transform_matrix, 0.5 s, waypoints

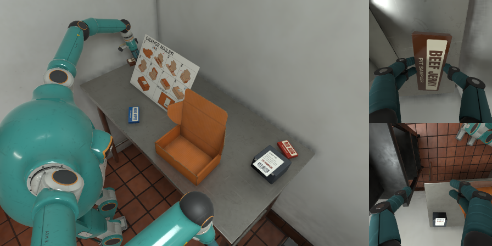R 384 -449 245, 14 5 -99, -39 92 -1, 78, tips 0 -48 146, 12 46 147, -12 47 147. L 425 726 65, 20 5 -98, -21 98 1, 51, tips 0 33 145, 12 -35 146, -12 -35 147. Base. Camera 253 -648 972, 23 63 -74, 95 -32 2
right matrix: -0.912 -0.387 0.135 0.384 -0.384 0.922 0.047 -0.449 -0.143 -0.009 -0.990 0.245; gripper: 0.078; thumb: 0.000 -0.048 0.146; index: 0.012 0.046 0.147; middle: -0.012 0.047 0.147
left matrix: -0.957 -0.206 0.202 0.425 -0.199 0.978 0.054 0.726 -0.209 0.012 -0.978 0.065; gripper: 0.051; thumb: 0.000 0.033 0.145; index: 0.012 -0.035 0.146; middle: -0.012 -0.035 0.147
base: 0.000 0.000 0.000

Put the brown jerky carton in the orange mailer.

right matrix: -0.912 -0.387 0.136 0.383 -0.384 0.922 0.047 -0.450 -0.144 -0.009 -0.990 0.245; thumb: 0.000 -0.049 0.146; index: 0.012 0.047 0.147
left matrix: -0.962 -0.183 0.203 0.301 -0.179 0.983 0.038 0.671 -0.206 0.000 -0.979 0.154; gripper: 0.036; thumb: 0.000 0.008 0.137; index: 0.012 -0.014 0.141; middle: -0.012 -0.013 0.142
